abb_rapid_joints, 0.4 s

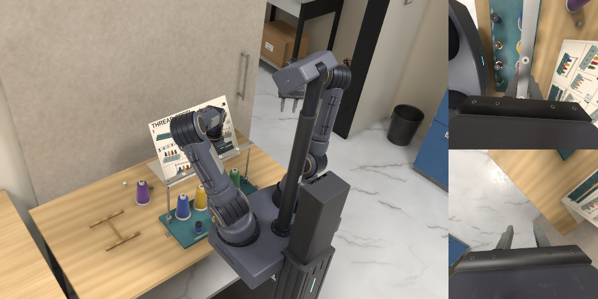R joints -10 9 -36 96 -14 68 19, 388 -411 281, 0 0 -100, 64 77 0, 43. L joints -6 20 33 116 -29 64 -34, 333 69 246, 0 0 -100, 100 0 0, 21. Torso joints 573. Base. Camera -703 925 1436, 57 -51 -64, -62 -78 7
T_ROB_R: MoveAbsJ [-9.9,9.5,-35.6,95.9,-13.9,68.3,19.3], vmax, fine, tool0;
T_ROB_R: g_MoveTo 42.5;
T_ROB_L: MoveAbsJ [-5.7,19.5,33.2,116.3,-29.4,63.7,-34.3], vmax, fine, tool0;
T_ROB_L: g_MoveTo 21.4;
Set_torso [573.0];
Set_base [0.0,0.0,0.0];

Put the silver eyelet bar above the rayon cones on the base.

T_ROB_R: MoveAbsJ [-9.9,9.5,-35.6,95.9,-13.9,68.3,19.4], vmax, fine, tool0;
T_ROB_L: MoveAbsJ [-5.5,19.5,33.0,116.7,-29.6,63.2,-34.3], vmax, fine, tool0;
T_ROB_L: g_MoveTo 8.9;
Set_base [0.1,0.0,0.0];
